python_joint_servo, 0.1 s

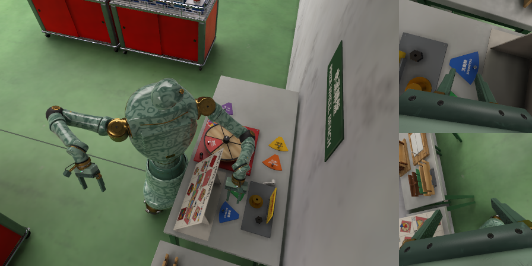R joints 82 125 -52 143 124 -76 -91, 321 -421 282, 54 2 -84, -57 -73 -38, 110. L joints 54 43 -36 108 93 -107 -141, 558 221 121, 37 -27 -89, -60 -80 0, 44. Torso joints 275. Base. Camera 1011 -176 1501, -54 23 -81, 36 93 2
right.servo_j([1.433, 2.187, -0.911, 2.503, 2.158, -1.330, -1.591])
right.gripper.move(0.110)
left.servo_j([0.947, 0.743, -0.632, 1.877, 1.624, -1.860, -2.452])
left.gripper.move(0.044)
torso.move(0.275)
base.move(0.000, 0.000, 0.000)

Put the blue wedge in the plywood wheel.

right.servo_j([1.434, 2.188, -0.910, 2.503, 2.161, -1.330, -1.592])
left.servo_j([0.986, 0.676, -0.704, 1.803, 1.679, -1.920, -2.555])
